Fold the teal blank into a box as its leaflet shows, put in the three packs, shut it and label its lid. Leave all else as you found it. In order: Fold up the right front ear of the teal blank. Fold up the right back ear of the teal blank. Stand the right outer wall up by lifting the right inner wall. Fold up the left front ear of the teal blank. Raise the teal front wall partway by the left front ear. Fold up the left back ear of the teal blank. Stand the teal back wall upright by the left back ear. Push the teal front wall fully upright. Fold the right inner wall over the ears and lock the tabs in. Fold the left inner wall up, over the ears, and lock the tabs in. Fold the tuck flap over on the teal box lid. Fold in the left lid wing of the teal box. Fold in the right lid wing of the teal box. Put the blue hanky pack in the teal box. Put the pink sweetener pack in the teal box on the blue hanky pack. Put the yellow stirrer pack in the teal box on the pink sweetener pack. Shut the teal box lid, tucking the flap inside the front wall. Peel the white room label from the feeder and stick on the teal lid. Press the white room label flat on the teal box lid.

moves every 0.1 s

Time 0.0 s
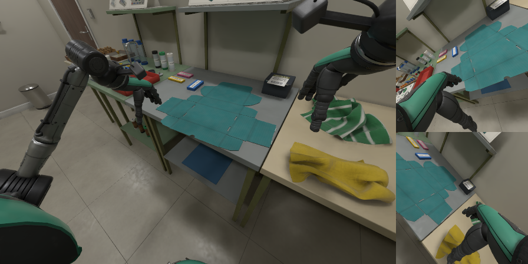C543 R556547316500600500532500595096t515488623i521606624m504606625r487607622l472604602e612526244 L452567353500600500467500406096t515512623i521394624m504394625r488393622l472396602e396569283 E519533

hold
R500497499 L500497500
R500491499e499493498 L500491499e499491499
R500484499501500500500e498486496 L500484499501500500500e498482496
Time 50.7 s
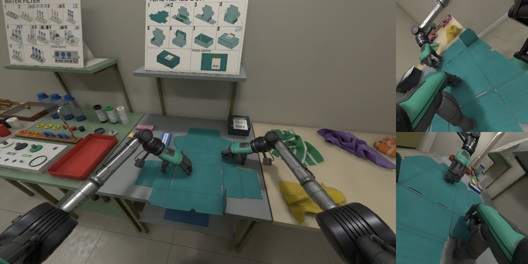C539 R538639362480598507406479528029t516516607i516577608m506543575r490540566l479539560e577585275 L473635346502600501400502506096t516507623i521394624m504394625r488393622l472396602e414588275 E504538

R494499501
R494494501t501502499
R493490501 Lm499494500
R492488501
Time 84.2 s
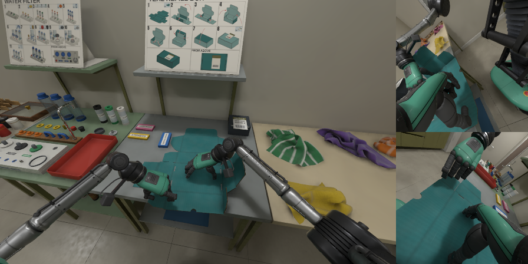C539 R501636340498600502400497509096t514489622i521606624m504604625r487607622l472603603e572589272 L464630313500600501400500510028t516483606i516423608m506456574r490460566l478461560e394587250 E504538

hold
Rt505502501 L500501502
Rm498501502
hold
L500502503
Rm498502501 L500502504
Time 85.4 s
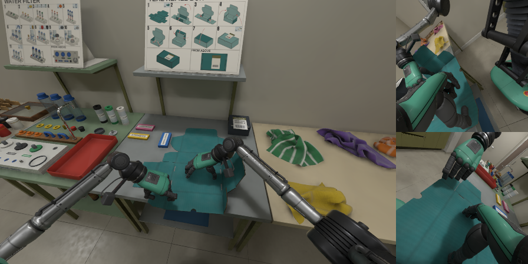C539 R501636340498600502400497509096t515490622i521606624m504605625r487607622l472603603e572589272 L464631313500600501400500510028t516483606i516423608m506456574r490460566l478461560e394587250 E504538

hold
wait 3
Rm497505500
L500495502
Rt505501500 L500476502
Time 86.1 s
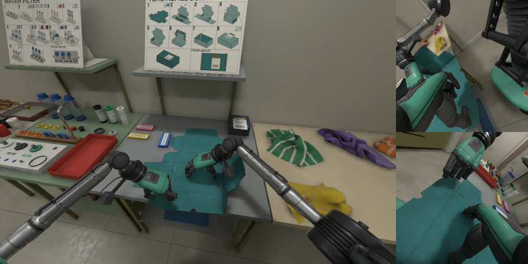C539 R501636340498600502400498509096t515490622i521606624m504606625r487607622l472603603e572589272 L464629313500600500400500510028t516483606i516423608m506456574r490460566l478461560e394587251 E504538

Rt505501501m497505501 L496462504499500499500
L485467512499499495500
L475482520499499490500
Rm497506500 L468499524498499486500
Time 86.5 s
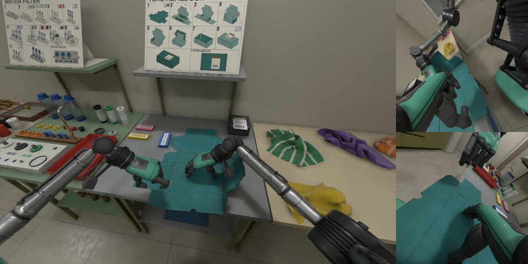C539 R501636340498600502400497509096t515490622i521606624m504605626r487607622l472603603e572589272 L457617318510599500401510509028t516483606i516423608m506456574r490460566l478461560e391583252 E504538

Rt505501500 L471515522498499486500
L488532511498499491500
Rt504502500 L504542502
L508542498
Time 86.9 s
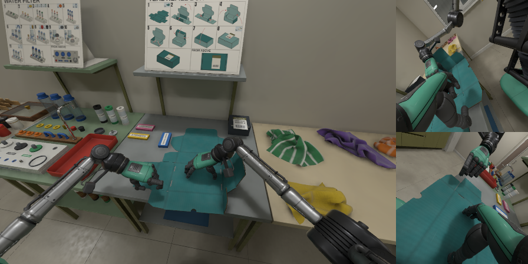C539 R501636340498600502400498509096t515490622i521606624m503610625r487607622l472603603e572589272 L454630321521598498403521507028t516483606i516423608m506456574r490460566l478461560e394587250 E504538

L505535499
Rm499501501 L501524501
Rm499500501 L500513501
Rm499499501 L499505502
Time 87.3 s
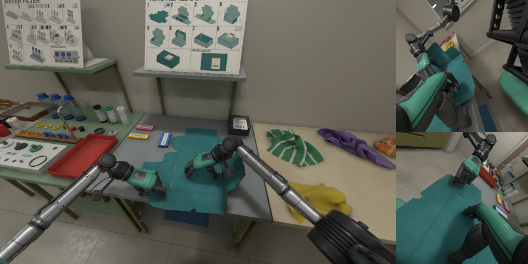C539 R501636340498600502400498509096t515490622i521606624m503610625r487607622l472603603e572589272 L455638321521598499402521507028t516482606i516423608m506456574r490460566l478461560e396589250 E504538

Rm500498501
hold
Rm500497501
Rm500496501 Lt500502501
Rt504502501
Rm500495502
Rm501495502
Rm501495502 Lt499502500
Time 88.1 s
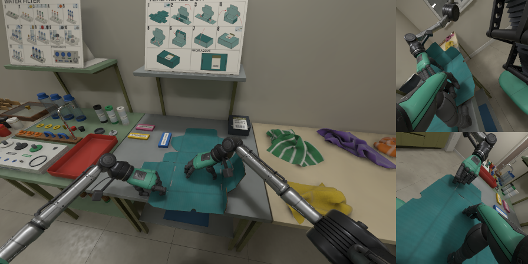C539 R501636340499600502400498510096t515489622i521606624m503609624r487607622l472603603e572589272 L455638321520598499402520507028t516482607i516423608m506456574r490460566l478461560e396589250 E504538

Rm501494502
Lt499503500
hold
Rm501493502 L500503501
Rm501492503 L504503501
L508502501
L509502501
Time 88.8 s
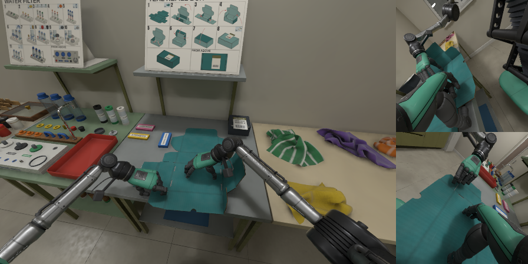C539 R501636340498600502400498510096t515489622i521606624m504609625r487607622l472603603e572589272 L456638321520598499402520507030t516484607i516423608m506456574r490460566l478461560e397589250 E504538

Rm501491503 L508502501
L506498501
L505494500
Rm501490502 L506490501t500498499
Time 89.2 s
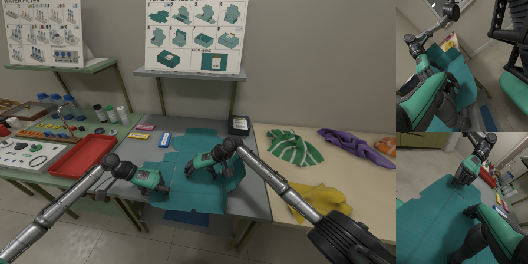C539 R501636340498600502401498510096t515488622i521606624m504608625r487607622l472603603e573589272 L458637321520598499402520507032t516486607i516423608m506456574r490460566l478461560e397590250 E504538

L507488500
L509487500t500497499
L512486500t500496499
Rm501490502 L516485500t500497499
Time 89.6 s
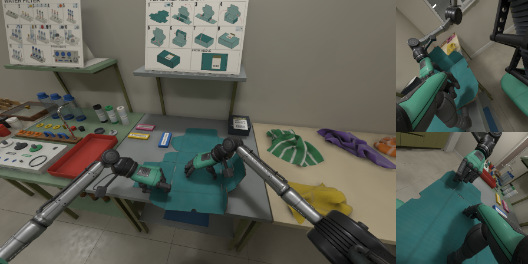C539 R501636340498600502401498510096t515488622i521606624m504608625r487607622l472603603e573589272 L461632321521598498402521507029t516484607i516423608m506456574r490460566l478461560e397589250 E504538

L518484500500500500500t500498499
L521486499
L523489499
Rm501489502 L526494499
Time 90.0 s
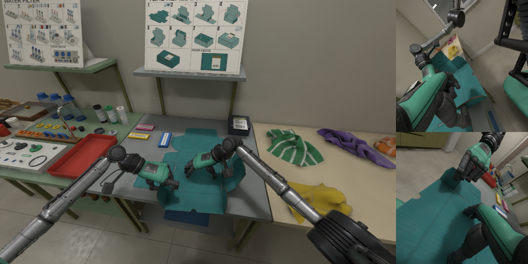C539 R501636340498600502400498510096t515488622i521606624m504608625r487607622l472603603e572589272 L469626320521598498402521507028t516482606i516423608m506456574r490460566l478461560e399590253 E504538

Rm501489503 L527499499
Rm501488503 L527506499
L525512500t500501500
L522517500
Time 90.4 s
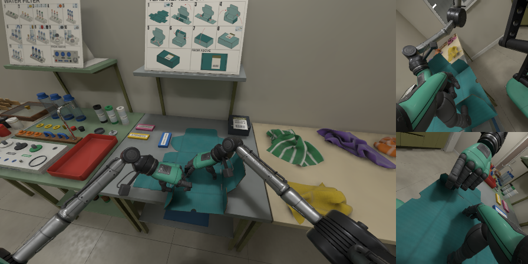C539 R501636340498600502401498510096t515488622i521606624m504608625r487607622l472603603e572589272 L479627319521598498402521507027t516482606i516423608m506456574r490460566l478461560e404593255 E504538

L518521500
Rm500487502 L512522500t500501500
L507520501
L503513501
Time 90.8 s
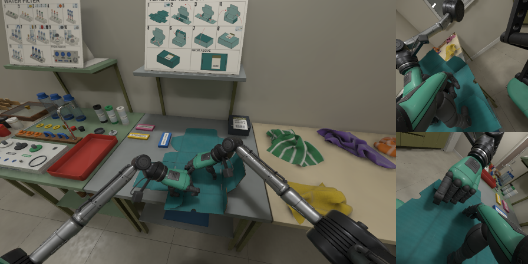C539 R501636340498600502400498510096t515488622i521606624m504608625r487607622l472603603e572589272 L486636319521598498402521507028t516483606i516423608m506456574r490460566l478461560e408596255 E504538

L500503501
Rm501487502 L491489500500500501500
L480473500500500503500
Rm501486502 L467474496501500509500t500501500
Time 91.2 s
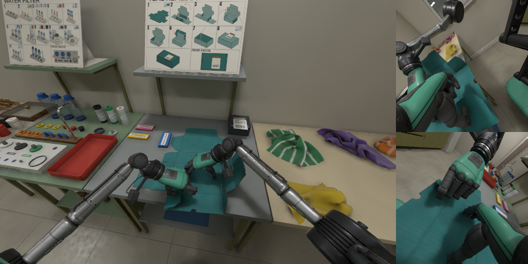C539 R500636340498600502400498510096t515488622i521606624m504607625r487607622l472603603e572589272 L482631318518598499402518507028t516483606i516423608m506456574r490460566l478461560e405594255 E504538

Rm501486503 L459488492501500514500
L465504488500500513500e480488489
L476512488500500509500
L488510492
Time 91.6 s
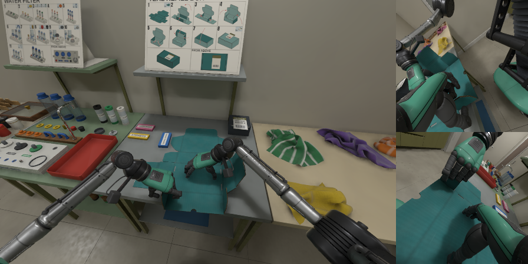C539 R501636340498600502400497510096t515488622i521606624m504607625r487607622l472603603e572589272 L469629314503600500400503507029t516483607i516423608m506456574r490460566l478461560e396588251 E504538

Rm501485502
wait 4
L501500501
hold
Rm501484502
